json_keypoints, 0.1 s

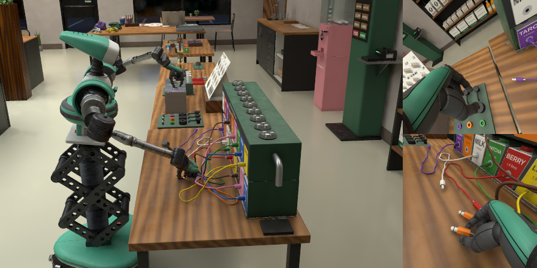R 436 -385 15, -24 39 -89, 82 57 3, 7, tips 18 28 125, 16 57 127, 7 44 74, -10 40 66, -21 39 60. L 471 328 265, 1 1 -100, -98 -18 -1, 13, tips 15 -27 124, 15 -67 126, 7 -44 74, -10 -40 66, -21 -39 59. Base. Camera 309 -2095 875, 12 93 -36, 99 -13 -2
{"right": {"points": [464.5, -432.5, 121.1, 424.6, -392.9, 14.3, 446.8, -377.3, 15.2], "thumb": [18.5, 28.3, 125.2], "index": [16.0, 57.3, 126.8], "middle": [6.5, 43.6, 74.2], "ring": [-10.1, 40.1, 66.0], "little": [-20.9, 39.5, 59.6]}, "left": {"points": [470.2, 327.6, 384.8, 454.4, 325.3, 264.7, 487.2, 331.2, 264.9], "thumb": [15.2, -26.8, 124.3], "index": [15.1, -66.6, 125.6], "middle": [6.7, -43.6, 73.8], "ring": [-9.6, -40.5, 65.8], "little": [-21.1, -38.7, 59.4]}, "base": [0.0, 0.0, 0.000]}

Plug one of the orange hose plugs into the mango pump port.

{"right": {"points": [463.7, -430.8, 113.0, 426.7, -388.8, 6.4, 443.0, -377.2, 7.1], "thumb": [16.9, 48.7, 118.6], "index": [19.5, 37.5, 118.2], "middle": [6.5, 43.6, 72.2], "ring": [-10.1, 40.1, 64.0], "little": [-21.0, 39.5, 57.6]}, "left": {"points": [472.0, 326.7, 384.4, 456.1, 324.5, 264.3, 488.7, 330.5, 264.4], "thumb": [15.2, -27.1, 124.2], "index": [15.2, -66.8, 124.9], "middle": [6.6, -43.7, 74.0], "ring": [-9.7, -40.4, 65.0], "little": [-20.9, -38.9, 58.8]}, "base": [0.1, -0.2, 0.000]}
